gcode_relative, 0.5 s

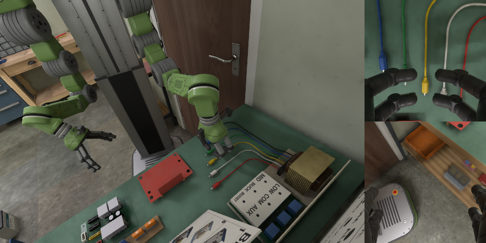R 364 -105 53, 18 52 -83, 92 -38 -4, 126, tips 18 -74 147, 18 74 147, -18 74 147, -18 -74 147. L 524 323 50, 3 7 -100, 93 35 6, 21, tips 18 19 131, 18 -18 131, -18 -18 131, -18 18 131. Base. Camera 889 209 560, -74 4 -67, 23 95 -19

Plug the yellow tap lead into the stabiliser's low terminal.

T2 G91 G1 X2.9 Y-1.3 Z-7.4 A0.0 B0.0 C0.0 S12.3
T2 M100 (thumb) 0.0 -5.8 0.4
T2 M100 (index) 0.0 3.6 0.4
T2 M100 (middle) 0.0 2.7 0.5
T2 M100 (ring) 0.0 -2.7 0.6
